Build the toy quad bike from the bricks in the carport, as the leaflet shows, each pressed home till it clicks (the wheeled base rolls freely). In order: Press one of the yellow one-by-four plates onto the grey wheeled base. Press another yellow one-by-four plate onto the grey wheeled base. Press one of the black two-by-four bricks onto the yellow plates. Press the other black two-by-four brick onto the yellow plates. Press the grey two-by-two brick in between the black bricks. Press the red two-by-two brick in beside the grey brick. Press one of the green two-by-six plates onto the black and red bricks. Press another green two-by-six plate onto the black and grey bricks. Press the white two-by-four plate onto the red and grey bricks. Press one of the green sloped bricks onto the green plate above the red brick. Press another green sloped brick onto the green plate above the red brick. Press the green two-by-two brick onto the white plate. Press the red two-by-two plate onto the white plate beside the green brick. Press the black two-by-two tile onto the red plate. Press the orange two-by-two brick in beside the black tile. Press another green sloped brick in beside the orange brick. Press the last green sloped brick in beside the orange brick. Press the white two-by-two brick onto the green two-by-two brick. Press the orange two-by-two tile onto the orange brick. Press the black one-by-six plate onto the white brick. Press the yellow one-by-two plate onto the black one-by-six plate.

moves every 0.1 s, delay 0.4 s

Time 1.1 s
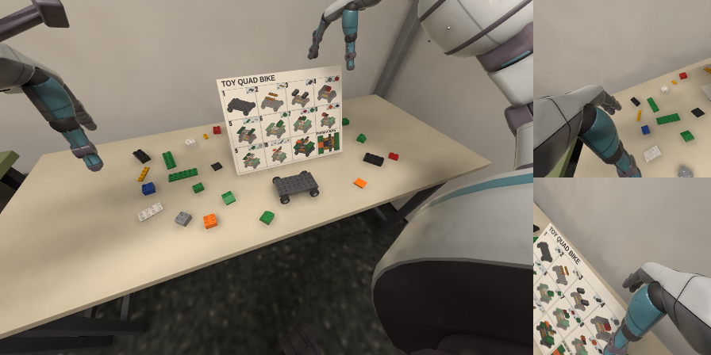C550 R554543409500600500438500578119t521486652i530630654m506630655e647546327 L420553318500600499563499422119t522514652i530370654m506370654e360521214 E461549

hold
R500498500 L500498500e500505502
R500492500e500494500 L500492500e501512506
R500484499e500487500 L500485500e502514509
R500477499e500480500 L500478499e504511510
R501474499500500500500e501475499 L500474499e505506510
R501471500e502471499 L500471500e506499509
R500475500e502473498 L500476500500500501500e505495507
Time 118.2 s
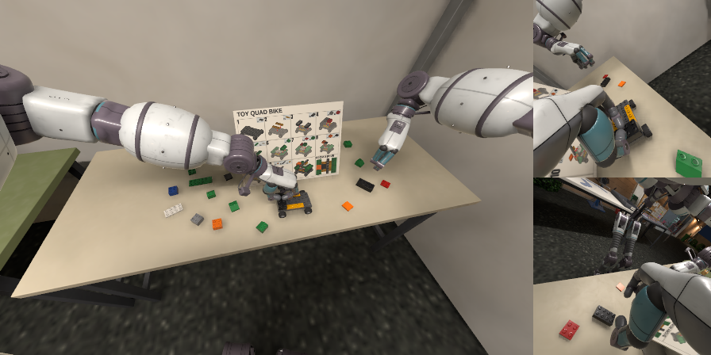C552 R609620364501600500437500422026t524526633i525590635m509555593e646541285 L518639337505600500401505486000t524455633i528435635m509445593e386540322 E506551

L499516500t500497501
L498517500t500499500i500501500
L498519500t501495498i501506498m500500497
L498519500t501490495i502511495m500501496
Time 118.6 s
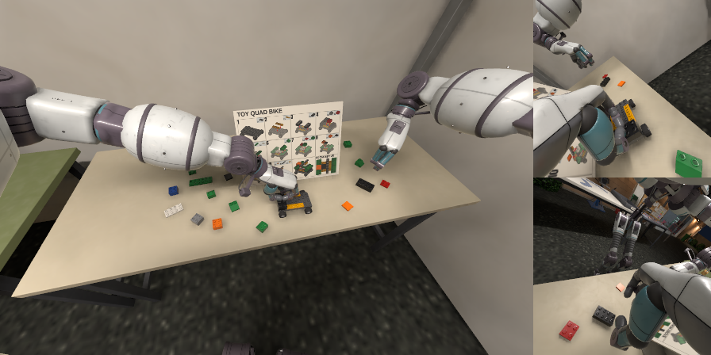C552 R609620364501600500437500422026t524526633i525590635m509555593e646541285 L518641337505600501401505486000t524451632i528435634m509445593e386541323 E506551

Lt502489496i502511496
L497518500m500500496
Lm500500496
L497515500t502490496m500500496
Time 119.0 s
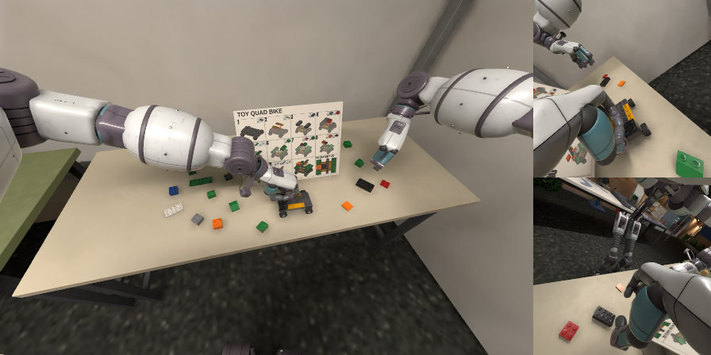C552 R609620364501600500437500422026t524526633i525590635m509555593e646541285 L519641338506600501401506486000t524450631i528435632m509445591e387542323 E506551

L497513500t500501503i499499504m500500506
L498510500t500499503i499500504e502502501
L498508500i499500503
L498506500t500498502
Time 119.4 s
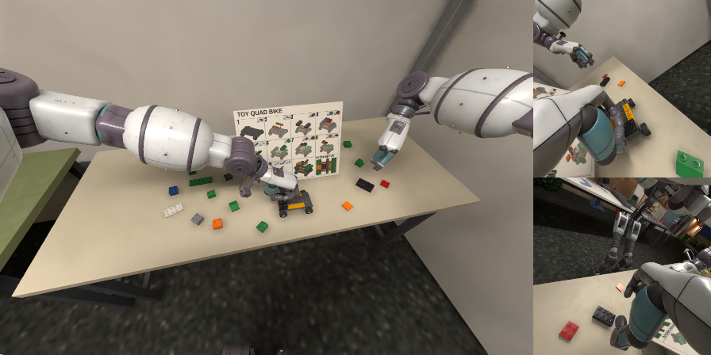C552 R609620364501600500437500422026t524526633i525590635m509555593e646541285 L518641338505600501401506486000t524450630i528435632m509446586e387542323 E506551

L498504501t501498499i500502500m500500499
L499502501t501493496i501507497m500500496
L499501501t502488493i502511494
L500500501m500500496
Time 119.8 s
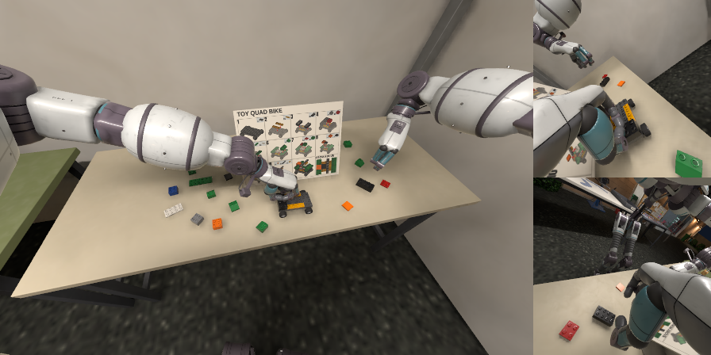C552 R609620364500600500437500422026t524526633i525590635m509555593e646541285 L518640337505600500401505486000t524450632i528435634m509446592e387540323 E506551

L500500500t502488494m500500496
L500500500i499510494m500500496
Lm500500496
R500503500t500498500i500502500 Lm500500496
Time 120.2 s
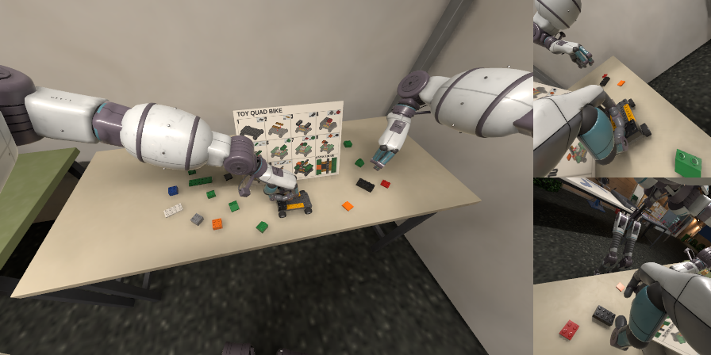C552 R609620364500600500437500422026t524526633i525590635m509555593e646541284 L518640337505600500401505486000t524450632i530436634m509446589e386540322 E506551

R501515500 L500497500m500500496
R502529500 L500493500m500500497
R503540500e495517505 L500486500m500499497
R503542501e493517507 L497481500500501500500t502493496i499507497m500499497
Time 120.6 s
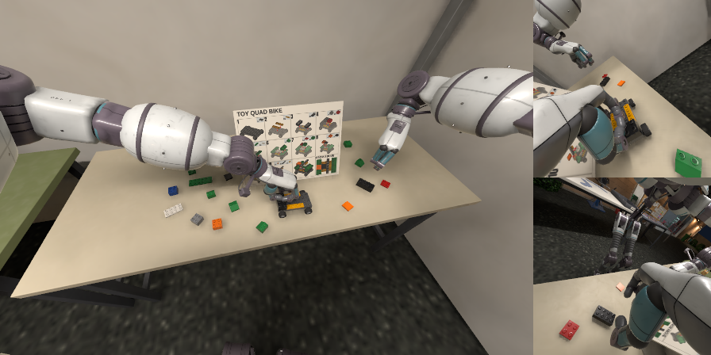C552 R609620364500600500437500422026t524526633i525590635m509555593e646541284 L518640337505600500401505486000t524449632i531436634m509446584e386540322 E506551

R502534500e494514506 L483478497500505500500t501497498i498502499m500499497
R502523500 L466480494500508501500t500502500i498498501m500499497
R501512499 L453485491500511501500m500500501
L447489491500513501500m500501505
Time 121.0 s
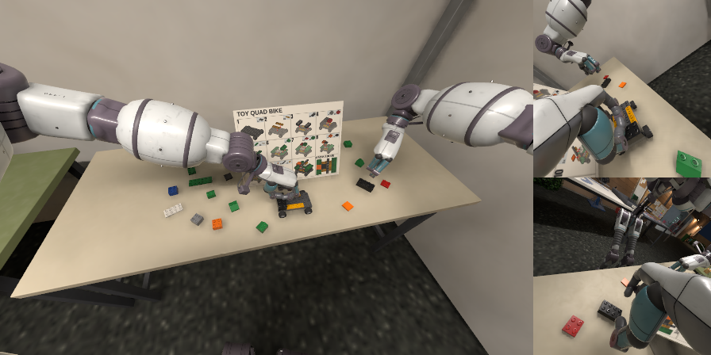C552 R609632364500600499437500422029t524524633i525592635m509555593e645546285 L518636337505600501401505486000t524449632i531436634m509445579e385538322 E506551

R499500500 L444492491500515502500m500501506e458504463
L444493491499515502500t501495497i501505497m500501505e462505463
L445492491499515502500t502490494i502509494m500500502e464505462
L445492491499514502500t502489495i502509495m500499497e469506463
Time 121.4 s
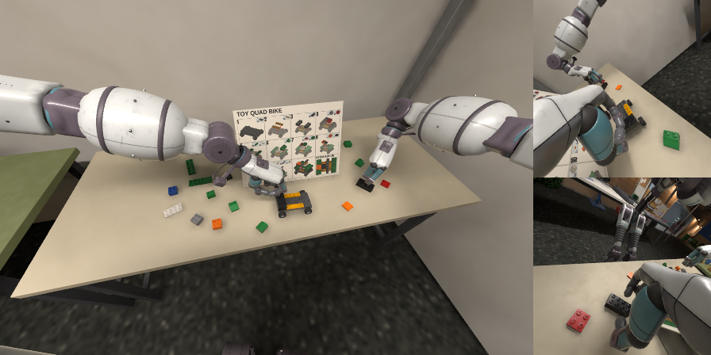C552 R610640364500600500437500422029t524524633i525592635m509555593e643551287 L503629334504600501400504499000t524452633i529434635m509444578e375532315 E506551

L445492490499514503500t501495498i500504498m500500496e471505463
L444493490499514503500t500501500i497499500m500500496e474502464
L445493491499514502500t499503501i496497501m500499498e477502465
L448492492499514502500m500499501e480500468
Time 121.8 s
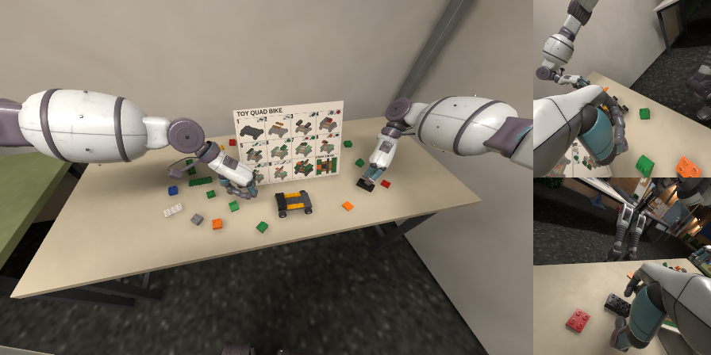C552 R610640364500600500437500422029t524524633i525592635m509555593e643551287 L481625331503600501402503519000t524450631i531436633m509445583e359534299 E506551

L455494493499512502500t500501500m500500504
L464496494499509503500t501495498i501504498m500501505
L475496497499506502500t502490495i502509495m500501503
L484498498499505502500t502488494i501511494m500500499
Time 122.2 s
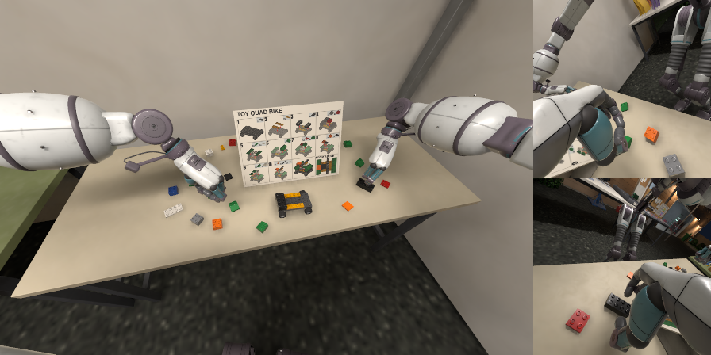C552 R610640364500600500437500422029t524524633i525592635m509555593e643551287 L459622327502600501407502538000t523452632i529434634m509444578e347535283 E506551

L492500499t501494497i500506497m500500496
Lt501499499i499501499
Lt501503501i500497501m500500497
Lt500503501m500499499
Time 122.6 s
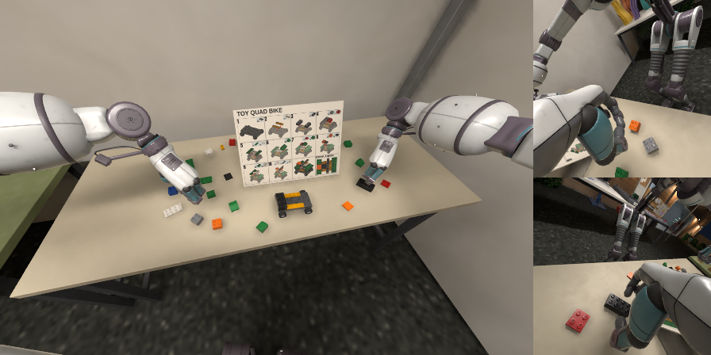C552 R610640364500600500437500422029t524524633i525592635m509555593e643550287 L445619325501600501412501548000t524449631i531436633m509445583e341536273 E506551

R499501499 Lm500500502
R493506493500499500500 Lt500499499i500502499m500500505
R488512487 Lt502493497i501507497
R488515487 Lt502488494i501512494m500500501
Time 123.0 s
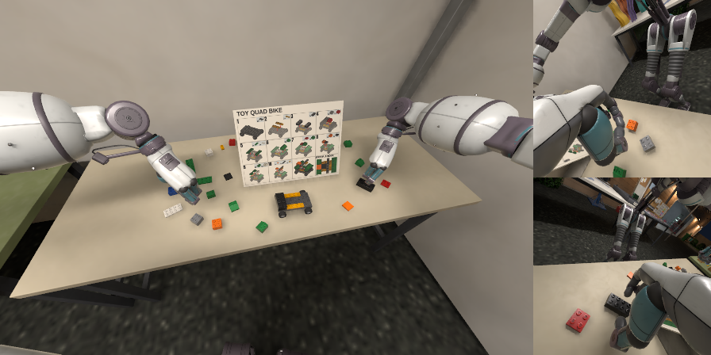C552 R610640364500600500437500422029t524524633i525592635m509555593e643550287 L444619325500600500413500550000t523451631i530434634m509445579e341536273 E506551

R492513491e501503498 Lt502491496i501508496m500500497
R495511496 Lt501496498i498503498
R497510498 L500500500t500501500i495497501m500500497
R499512498 Lt500503501i497496502m500499497
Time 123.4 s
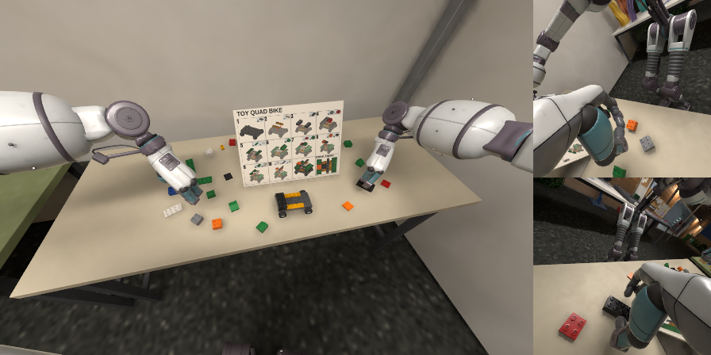C552 R607643361501600500438500422029t524524633i525592635m509555593e644551286 L444619325500600500413500550000t524450631i531436634m509445583e341536273 E506551

R500511500 Lm500500501
R500511500 Lm500500504
R500510500 Lt501495498i500505497m500501505
R500510500 Lt502490495i501510494m500500502
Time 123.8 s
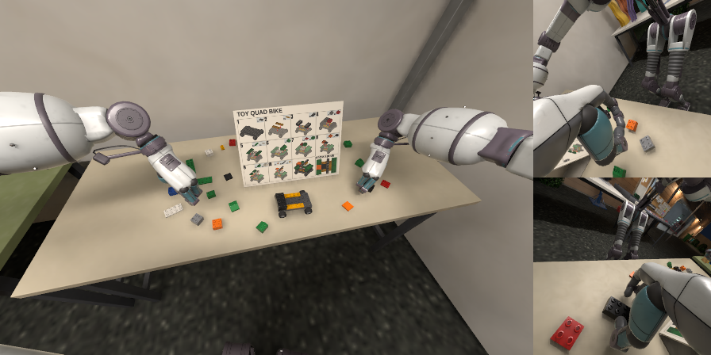C552 R605648359501600500438500422029t524524633i525592635m509555593e644553285 L444620325500600500413500550000t523451631i530435634m509445579e341536273 E506551

R501511500 Lt502488494i501511493m500500499
R501511500i499500501m500500502 Lt501494497i500506497m500500496
R501511500m500500503 Lt500498500i498501500
Ri499501502 Lt500503501i497497502m500500497
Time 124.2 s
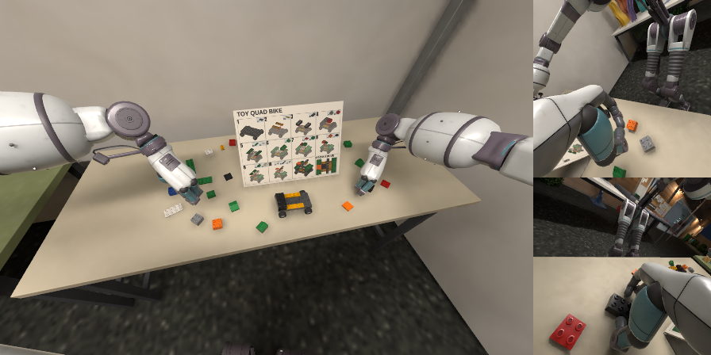C552 R605652359500600500438500422029t524524633i525592634m509555592e644556286 L444620325500600500413500550000t524451631i529435634m509445583e341536273 E506551

Ri499501503m500500504 Lt500503501i499497501m500499500
Lm500500503
R502508501m499500505 Lt500499499i500502499m500500505
R502504502i499502503 Lt501492497i501507496
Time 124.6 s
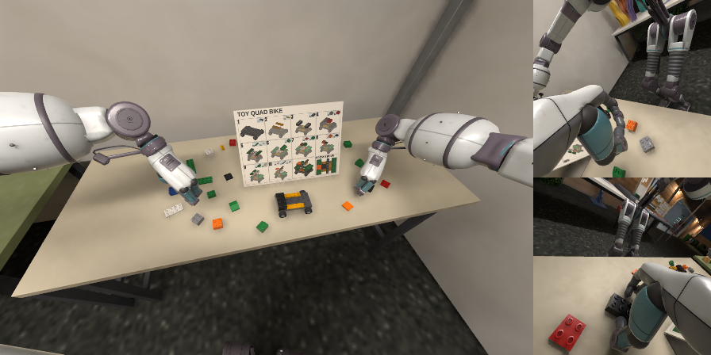C552 R605652360500600500438500422028t524524633i525591633m509554591e644556286 L444620325500600500413500550000t523450631i530435634m509445579e342536274 E506551

R502501503i499502503e499496502 Lt502487494i501512493m500500501
R502499503 Lt502491496i501509495m500500496
R502496503 Lt501497498i500504498m500500496
R502494502 Lt501501500i499499500m500500497
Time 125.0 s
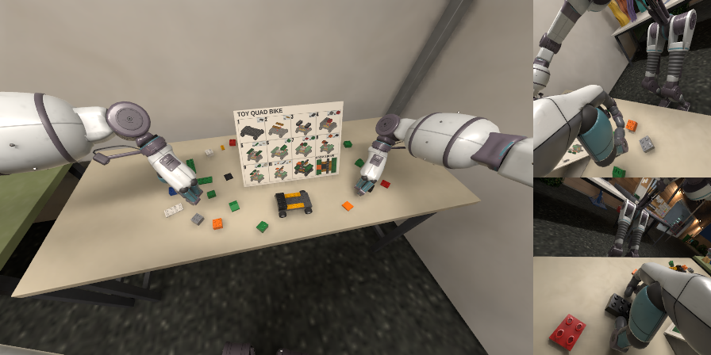C552 R605652360500600500438500422028t524524633i525592634m508554592e644556286 L444620325500600500413500550000t523452631i529434634m509445583e342536274 E506551

Ri500499499m501500499 Lt500503501i498497501m500499497
R500498500500499500500i500499498m501500498 Lm500500501
Lm500500504
R500500500 Lt501496498i501504498m500501505
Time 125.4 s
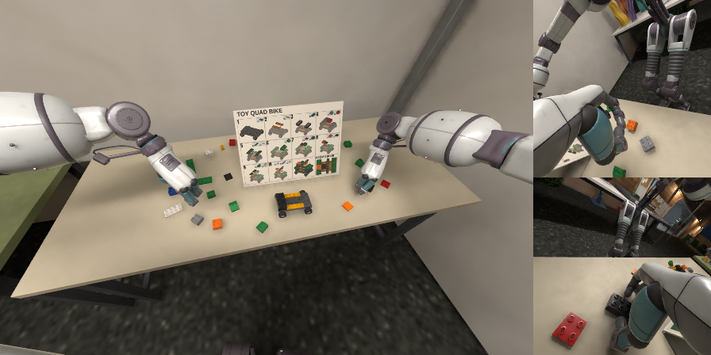C552 R606650360500600500438500422029t524524633i524594637m508554595e643555286 L444620325500600500413500550000t523450631i531436634m509445580e341536273 E506551

Rt500501500i500499500m500500499 Lt502490496i501510495
Rt500504500i501495500 Lt502488494i501511494m500500499
Lt501494497i500506497m500500496
Rt500505500i501495500 Lt501499499i498501499
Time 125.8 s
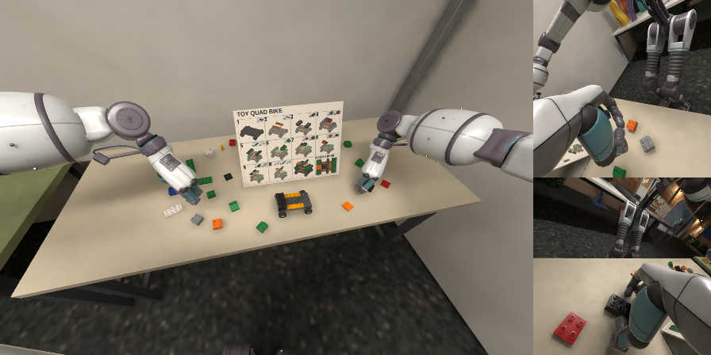C552 R606650360500600500438500421029t524524633i524592635m509554594e643555286 L444620325500600500413500550000t523452632i529433634m509445581e341536273 E506551

Ri500495500 Lt500503501i496496502m500500497
Rt500503500i500495500 Lt500503501m500499500
Rt500502500i500495500 Lm500500503
Rt500502500i501495500 Lt500499499i500502499m500500505
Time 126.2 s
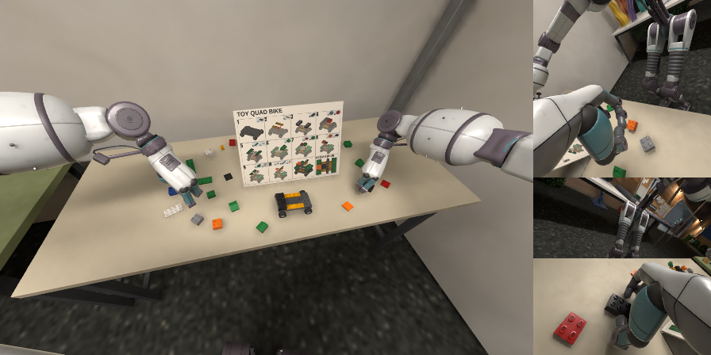C552 R606650360500600500438500421023t524528633i525588635m509554593e643554286 L444620325500600500413500550000t523449631i532437633m509445580e341536273 E506551

Rt500503500i501495500 Lt501493497i501507496
Rt500501499i500498499 Lt502487494i501512493m500500501
Rt501506498i501494497m500500497 Lt502490496i501508495m500500496
Rt501511496i502490495m500499496 Lt501496498i500503498m500500496
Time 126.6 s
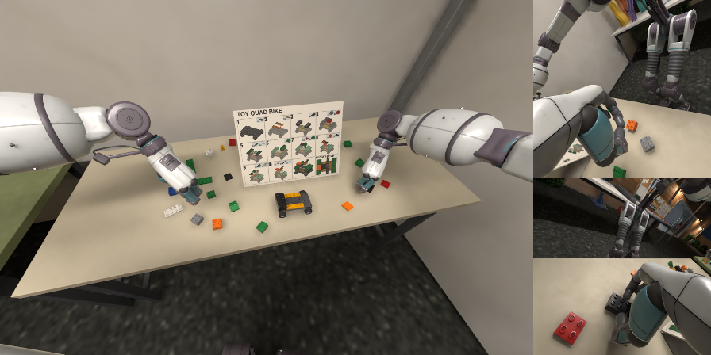C552 R606650360500600500438500421017t524531633i526582635m509554593e643554286 L444620325500600500413500550000t523452632i529433635m509445581e341536273 E506551

Rt501513496i502488495m500499496 Lt501501500i500499500m500500496
Rt501513495i502486494m500500496 Lt500503501i498497501m500499498
Rt501513495m500500496 Lt500503501i499498501m500500501
Rm500500496 Lm500500504
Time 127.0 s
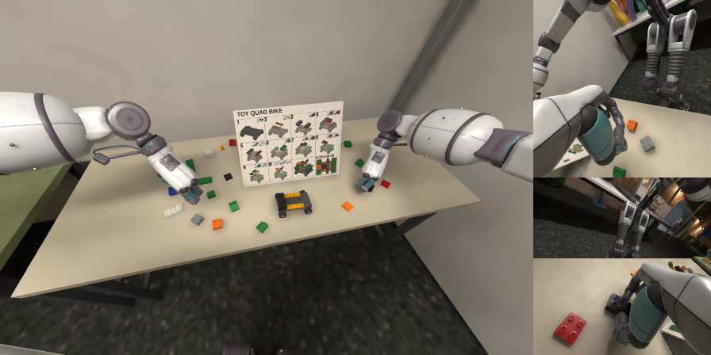C552 R606650360500600500438500421014t524533633i526580635m509554591e643554286 L444620325500600500413500550000t523449631i531436633m509445581e341536273 E506551

Rt501513495m500500496 Lt501496498i501505498m500501505
Lt502490496i502510495m500500503
Rm500500496 Lt502488495i501511494m500500499
Lt501493497i499506497m500500496
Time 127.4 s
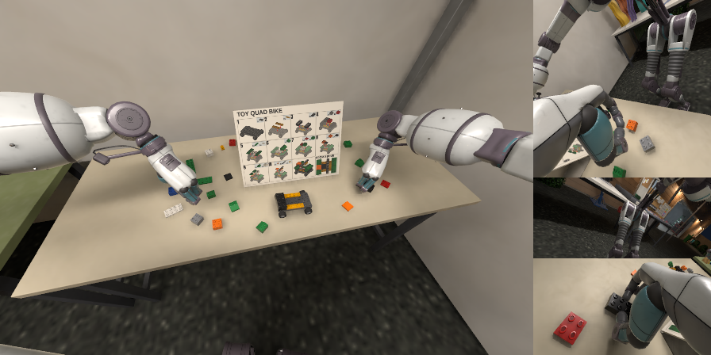C552 R606650360500600500438500421013t525534633i526580635m509554586e643554286 L444620325500600500413500550000t523452631i529433635m509445579e341536273 E506551

Lt500499499i497500499
Rm500501498 Lt500503501i497497501m500500497
R500500500 Li499497501m500499499
R500496500 Lm500500502
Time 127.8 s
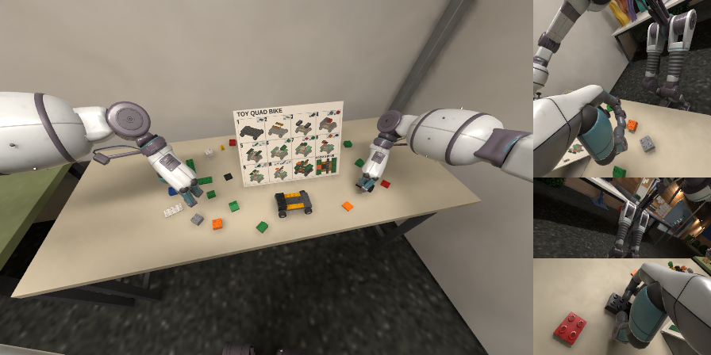C552 R606649360500600500438500421013t525534633i526580635m509554581e643554286 L444620325500600500413500550000t523449631i533437633m509445582e341536273 E506551

R500493500 Lt501499499i501501499m500500505
R500490500 Lt501493497i501507496
R500490500 Lt503488494i501512493m500500501
R500488500 Lt502491496i501509496m500500496
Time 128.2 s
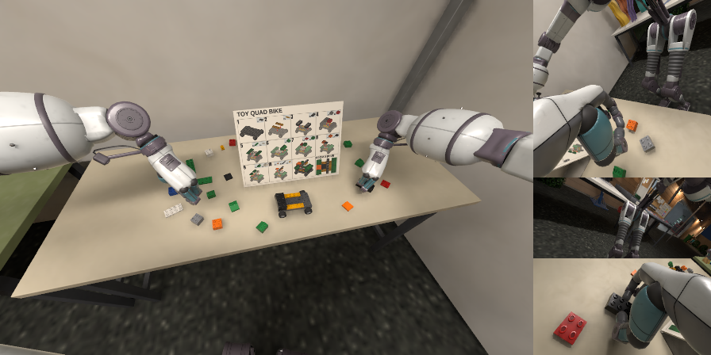C552 R606649360500600500438500421013t525534633i526580635m509555579e643554286 L444620325500600500413500550000t523452632i529433635m509445579e341536273 E506551

R500485500 Lt501497498i500504498m500500496
R499475500500501500500e505486496 Lt500501501i498499501m500500497
R495466499500502500500e506482496 Lt500503501i497496502m500499498
R481467494501506501500e510483490 Lm500500501
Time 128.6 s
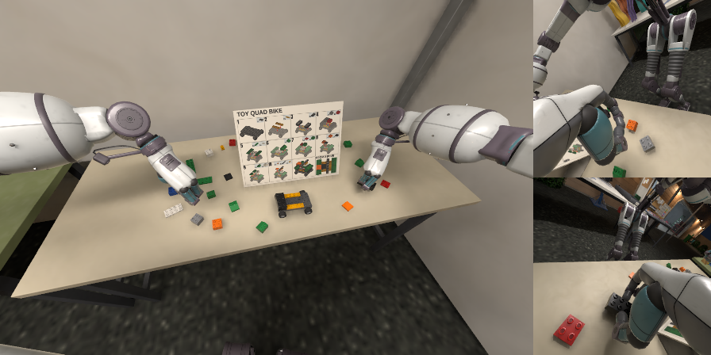C552 R606645360500600500438500421013t525534633i526580635m509555579e644553285 L444620325500600500413500550000t523449631i531436633m509445583e341536273 E506551

R466475488502511501500e513489485 Lm500500504
R453487484503516501500e514494482 Lt501495498i501505497m500501505
R447495482504518501500e513498483 Lt502490495i502510494m500500503
R445500480504519502500e512500484 Lt502488494i501512493m500500499
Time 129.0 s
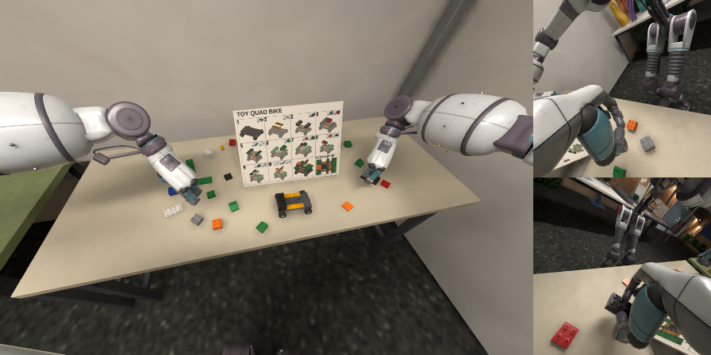C552 R604634360501600500437501423013t525534633i526580635m509555579e646548284 L444620325500600500413500550000t523451632i529434635m509444578e341536273 E506551

R445500480504519503500e510501486 Lt501494497i499506497m500500496
R444500480505519504500e508501488 Lt500499500i498501500
R444501480505519504500e507502489 Lt500503501i500497501m500500497
R444501480505519504500e504501494 Lm500499500
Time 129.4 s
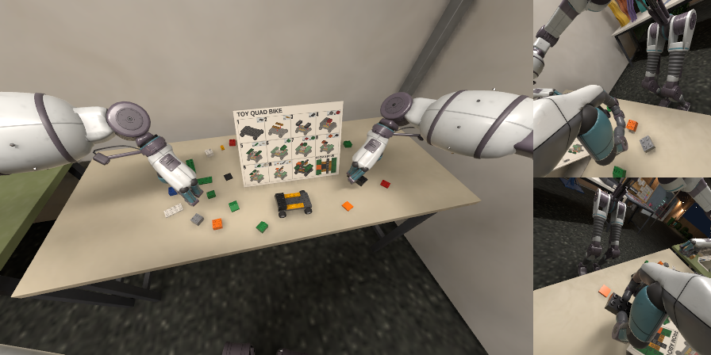C552 R585630354501600505421504438013t525534633i526580635m509555579e651545278 L444620325500600500413500550000t524449631i532436633m509445583e341536273 E506551

R444500480505518504500e502499497 Lm500500503
R447503481504517505500e500500500 Lt501499499i500502499m500500505
R453506483504515505500e498500503 Lt502493497i501507497
R469515488503510504500 Lt503488494i502511493m500500501
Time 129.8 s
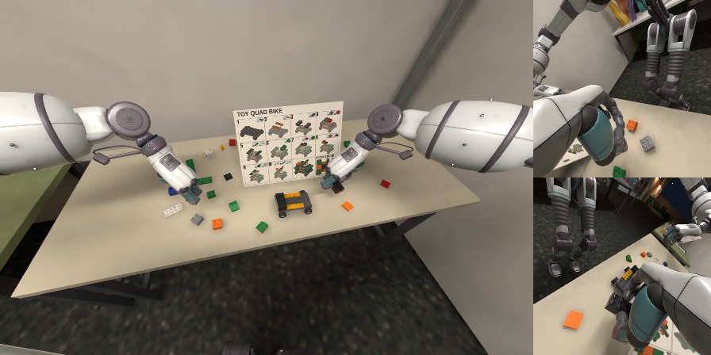C552 R563630346501599511408505462013t525534633i526580635m509555579e654544273 L444620325500600500413500550000t523451631i529434634m509445579e341536273 E506551

R485518495 Lt502491496i502508495m500500496
R497514499 Lt501496499i498503499m500500496
Lt500501501i494497502m500500496
Lt500503501i496496502m500499497
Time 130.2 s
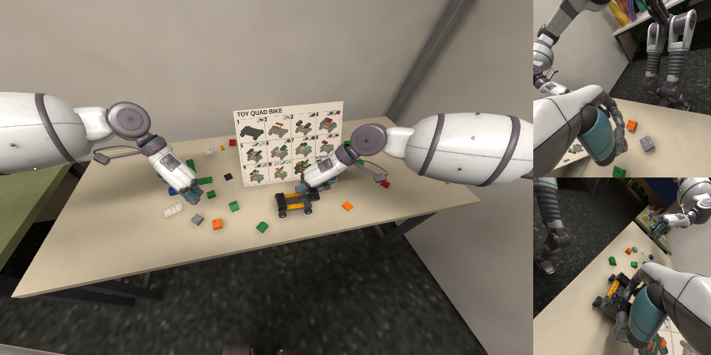C552 R543631339500599516401503484013t525534633i526580635m509555579e654544274 L444620325500600500413500550000t523450631i530436634m509445583e341536273 E506551

Lt500503501m500500501
R499500500500501500500 Lm500501504
Lt501496498i501505497m500501506
R501502501497500500500 Lt502490495i501510494m500500503
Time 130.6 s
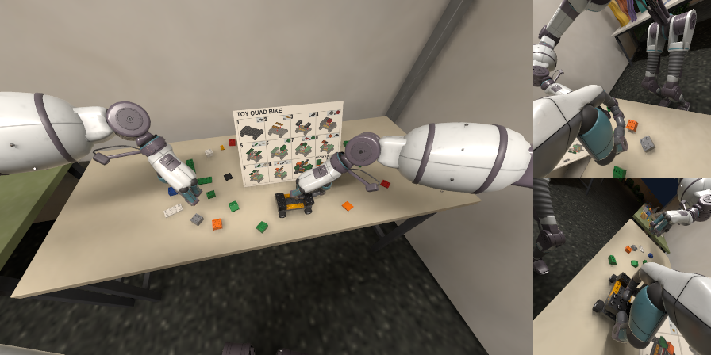C552 R541636339499599517401502486013t525534633i526580635m509555579e653546275 L444620325500600500413500550000t523450632i530434635m509445579e341536273 E506551

R502505503492499499500 Lt502488494i500512493m500499499
R501507505487499499500 Lt501493497i500506497m500500496
R500508506485500498500e486503519 Lt500499500i497501500m500500496
R500508504488500499500 Lt500503501i496496502m500500497
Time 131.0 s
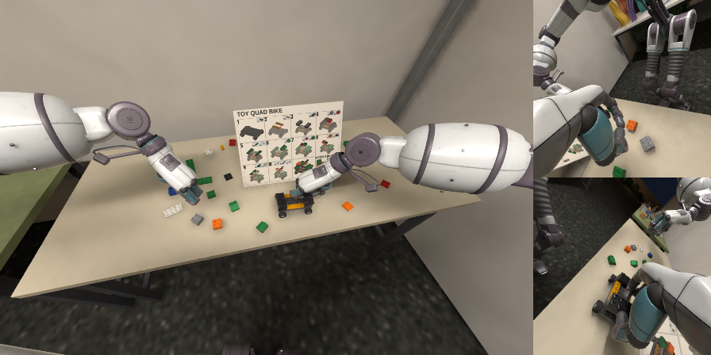C552 R541636339499599517401502487013t525534633i526580635m509555579e653546275 L444620325500600500413500550000t524451631i530435634m509445583e341536273 E506551

R500505502 Lt500503501m500499499
R501505500 Lm500500503
R501505499500500499500 Lt500498499i500502499m500501505
R500506499 Lt501492496i501507496
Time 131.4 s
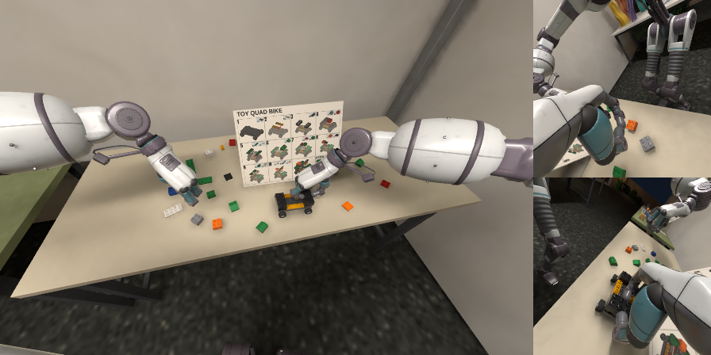C552 R541638340501600499401501486013t525534633i526580635m509555579e649548280 L444620325500600500413500550000t523450631i530435634m509445579e341536273 E506551

Lt502488494i502511493m500500501
Lt502491495i501508495m500500497
Lt501497499i497502499
Lt500502501i495497502m500500496
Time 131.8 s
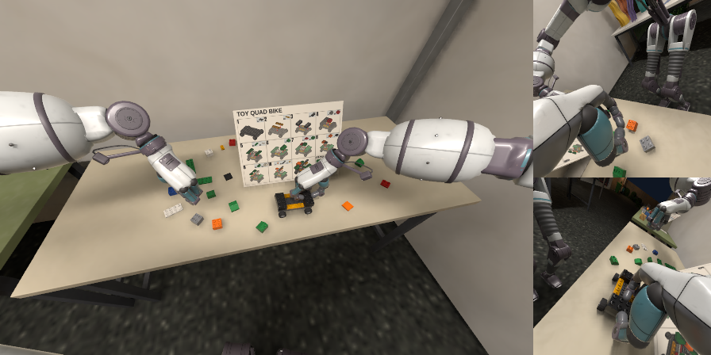C552 R541640340501600497401501485013t525534633i526580635m509555579e647549282 L444619325500600500413500550000t523451632i529434634m509445582e341536273 E506551

R501502500 Lt500504501i497496502m500499497
R501499499503500502500 Lm500499501
R501496498507500503500 Lm500500504
R500495498510500503500 Lt501495498i500505497m500501505
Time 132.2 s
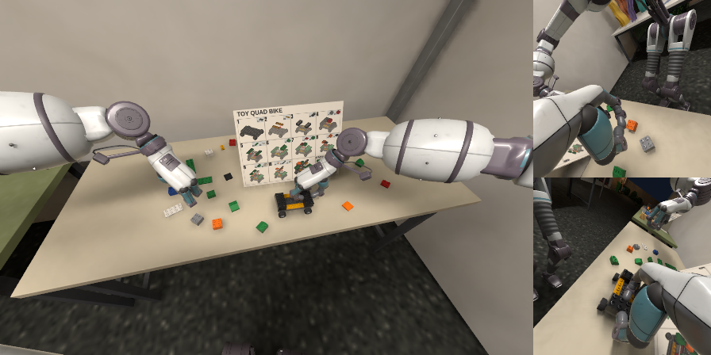C552 R541640340501600497401501485013t525534633i526580635m509555579e647549283 L444619325500600500413500550000t523449631i531436634m509445580e341536273 E506551

R499495498511500503500 Lt502489495i501511494m500500502
Lt502488494i500512493m500500499
R499499500 Lt501492496i500507496m500500496
R498500501 Lt501497499i497501500m500500496
